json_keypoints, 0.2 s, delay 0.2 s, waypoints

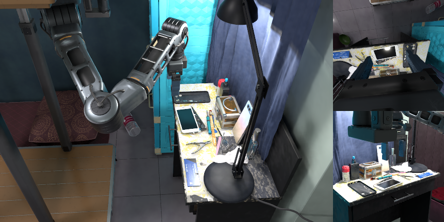R 694 -96 170, 0 0 -100, -8 100 0, 94. Camera 603 -993 864, 5 73 -68, 100 -7 1
{"arm": {"points": [694.4, -96.3, 290.2, 698.4, -153.2, 170.2, 689.5, -39.6, 170.1]}}

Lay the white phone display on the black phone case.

{"arm": {"points": [703.5, -100.7, 273.9, 720.7, -155.5, 154.1, 686.9, -46.6, 153.7]}}
